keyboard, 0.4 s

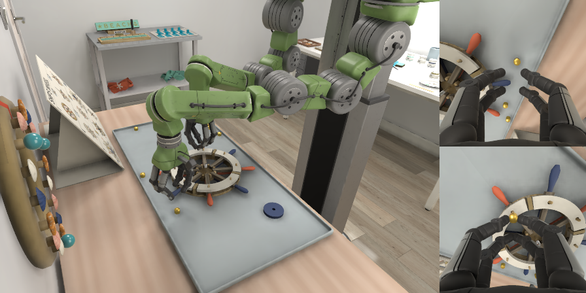R -53 557 893, 0 100 0, 86 0 -50, 11, tips 18 -12 146, 18 15 146, -18 6 146, -18 -5 146. L -113 559 658, 1 100 0, -71 0 -71, 25, tips 19 21 146, 18 -20 147, -18 -20 147, -18 20 146. Base. Camera 630, 1 54 84, 100 -3 0

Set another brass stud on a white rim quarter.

R> f1 w1 x11 thumb 0 -2 1 index 0 3 1 middle 0 3 2 ring 0 -3 2 L> x1
